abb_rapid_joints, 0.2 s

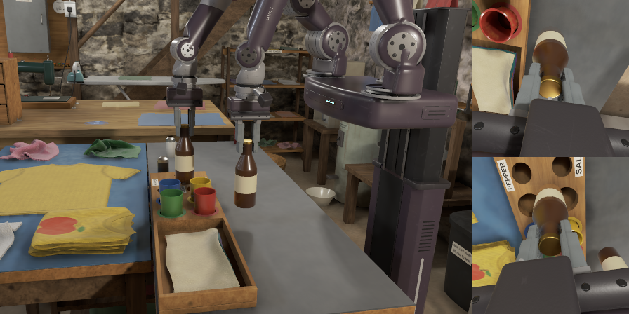R joints -10 44 14 88 0 35 99, 501 -113 207, 0 0 -100, -100 -1 0, 26. L joints -20 17 39 104 0 20 -70, 367 80 209, 0 0 -100, -100 0 0, 27. Torso joints 840. Base. Camera 623 1090 486, -21 -94 -28, -98 21 3
T_ROB_R: MoveAbsJ [-9.9,43.8,13.7,87.7,-0.2,35.0,99.3], vmax, fine, tool0;
T_ROB_R: g_MoveTo 26.1;
T_ROB_L: MoveAbsJ [-19.7,17.3,38.7,103.9,0.0,20.3,-70.2], vmax, fine, tool0;
T_ROB_L: g_MoveTo 26.7;
Set_torso [840.3];
Set_base [0.0,0.0,0.0];

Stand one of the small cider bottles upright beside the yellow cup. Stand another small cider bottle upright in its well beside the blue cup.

T_ROB_R: MoveAbsJ [-10.0,46.4,12.2,83.8,0.3,37.5,99.5], vmax, fine, tool0;
T_ROB_R: g_MoveTo 20.2;
T_ROB_L: MoveAbsJ [-19.7,17.1,38.6,104.0,0.1,20.4,-70.2], vmax, fine, tool0;
T_ROB_L: g_MoveTo 20.7;
